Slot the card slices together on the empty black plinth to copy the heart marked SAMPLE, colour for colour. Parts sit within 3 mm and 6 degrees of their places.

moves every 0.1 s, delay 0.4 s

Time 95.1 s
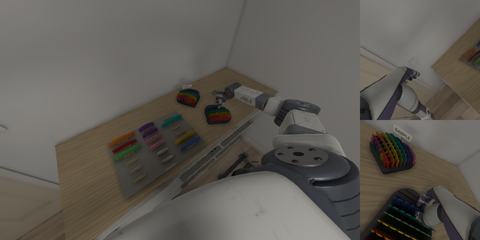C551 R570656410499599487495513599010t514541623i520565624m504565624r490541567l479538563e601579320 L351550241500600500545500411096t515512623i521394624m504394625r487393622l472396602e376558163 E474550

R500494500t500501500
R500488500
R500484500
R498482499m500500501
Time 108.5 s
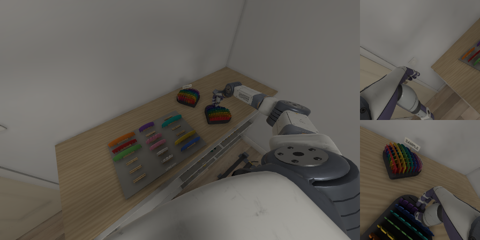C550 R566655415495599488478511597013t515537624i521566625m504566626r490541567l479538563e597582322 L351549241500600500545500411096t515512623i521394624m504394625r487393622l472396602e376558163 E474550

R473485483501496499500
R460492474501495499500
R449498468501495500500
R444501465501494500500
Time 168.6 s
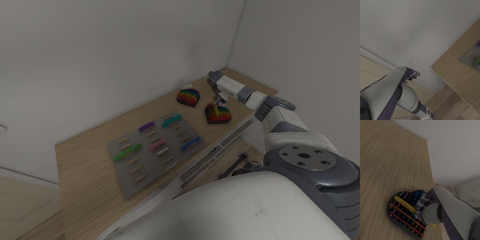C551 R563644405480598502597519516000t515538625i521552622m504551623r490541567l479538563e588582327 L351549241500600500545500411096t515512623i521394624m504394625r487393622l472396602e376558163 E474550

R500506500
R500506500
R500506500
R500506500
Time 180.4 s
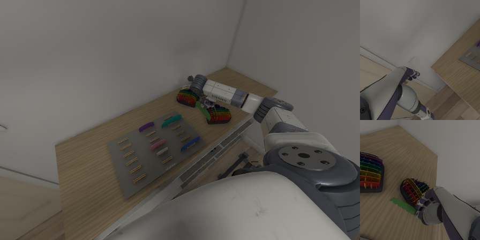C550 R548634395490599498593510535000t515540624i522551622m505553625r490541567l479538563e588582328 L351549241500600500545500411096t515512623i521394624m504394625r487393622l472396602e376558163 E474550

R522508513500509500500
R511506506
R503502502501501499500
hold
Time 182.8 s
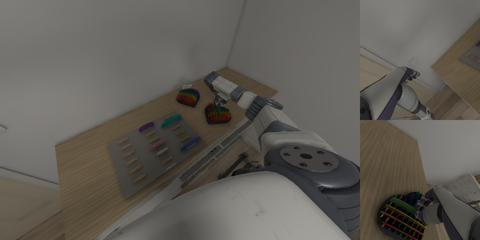C550 R567646405493600496600508506000t515540624i522551622m505553625r490541567l479538563e580584331 L351549241500600500545500411096t515512623i521394624m504394625r487393622l472396602e376558163 E474550

R500505500
R500505500
R500506500
R500506500
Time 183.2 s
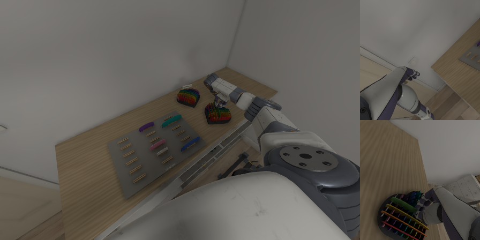C550 R567649405493600496600508506000t515540624i522551622m505553625r490541567l479538563e579585331 L351549241500600500545500411096t515512623i521394624m504394625r487393622l472396602e376558163 E474550

hold
hold
hold
Rt500493500i500504500m500504500
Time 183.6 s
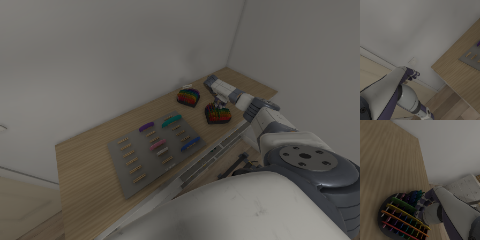C550 R567651405493600496600508506000t515540624i522551622m505553625r490541567l479538563e578586330 L351549241500600500545500411096t515512623i521394624m504394625r487393622l472396602e376558163 E474550

Rt501494499i499504500m501504500
Rt502495499i499504500m501504500
Rt501496500i499504500m501504500
Rt499500501i500505501m500504500
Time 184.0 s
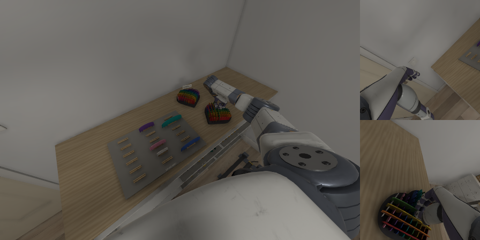C550 R567651405493600496600508506000t515539624i522552622m505553625r490541567l479538563e578586330 L351549241500600500545500411096t515512623i521394624m504394625r487393622l472396602e376558163 E474550

Rt498501501i501505501m499504500
Rt498505501i501506501m499505500
Rt498505501i501506501m499505501
Rt500501500
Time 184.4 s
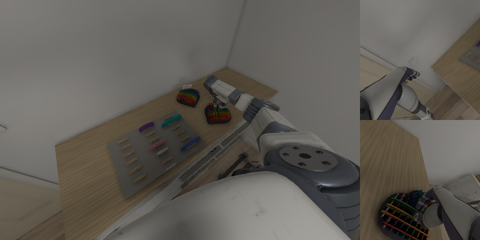C550 R567651405493600496600508506009t516535624i521558622m505559625r490541567l479538563e578586330 L351549241500600500545500411096t515512623i521394624m504394625r487393622l472396602e376558163 E474550

Rt500498499i500502501m500503500
Rt501497499
Rm500501500
R500499500i500500501
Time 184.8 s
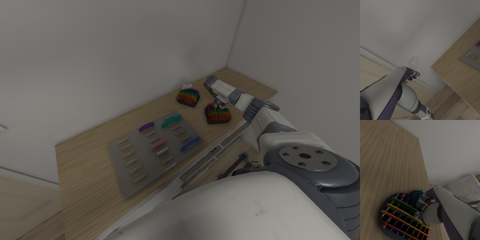C550 R567651405493600496600508506011t514538625i522565623m504564625r490541567l479538563e578586330 L351549241500600500545500411096t515512623i521394624m504394625r487393622l472396602e376558163 E474550

R500493500
R498487500500498500500
R490484497500490500500i499501501e511492499
R480485494500482500500e515492496
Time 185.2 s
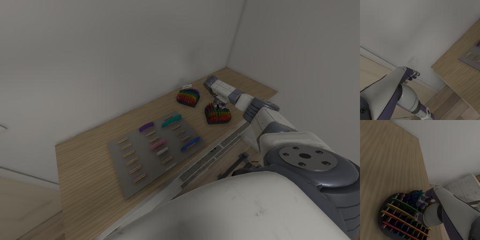C550 R567651405493600496600508506015t515536624i522565624m504566625r490541567l479538563e578586330 L351549241500600500545500411096t515512623i521394624m504394625r487393622l472396602e376558163 E474550

R471492492501476500500
R465499490501474500500
R463502490501473501500
R463503490501473501500
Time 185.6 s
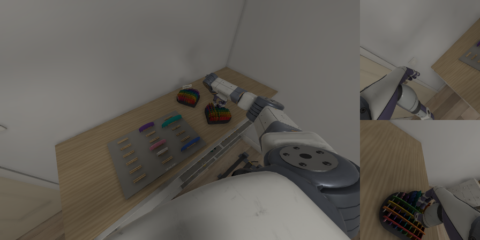C551 R563645404493600495598508520015t515536624i521566626m504566625r490541567l479538563e583583330 L351549241500600500545500411096t515512623i521394624m504394625r487393622l472396602e376558163 E474550

R464503490501474500500
R464504489501474500500
R463503489502473501500e503499499
R463503490502472501500
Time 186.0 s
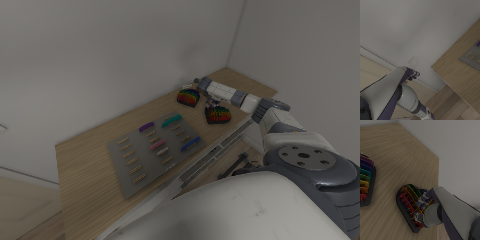C551 R547645399495600495582507557015t515536624i521566626m504566625r490541567l479538563e586584328 L351550241500600500545500411096t515512623i521394624m504394625r487393622l472396602e376558163 E474550

R464502490501473500500
R463503489501473500500
R463503490501473501500
R463503490501473501500
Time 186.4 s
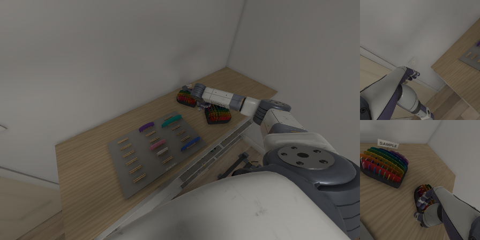C550 R531646395497600496552505585015t515536624i521566626m504566625r490541567l479538563e587585327 L351549241500600500545500411096t515512623i521394624m504394625r487393622l472396602e376558163 E474550

R463503489501473501500
R463502489502473501500e493499504
R463502490502473500500
R463502490501473500500
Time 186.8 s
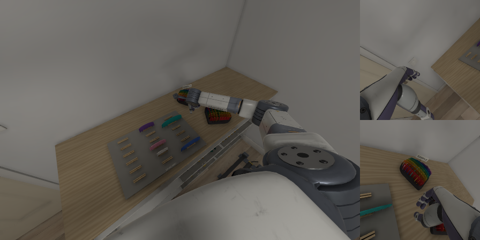C550 R513648390499600496509504600015t515536624i521566626m504566625r490541567l479538563e585586327 L351549241500600500545500411096t515512623i521394624m504394625r487393622l472396602e376558163 E474550

R464503489501473501500
R465503490501475501500
R470503492501479501500
R477501494501485500500
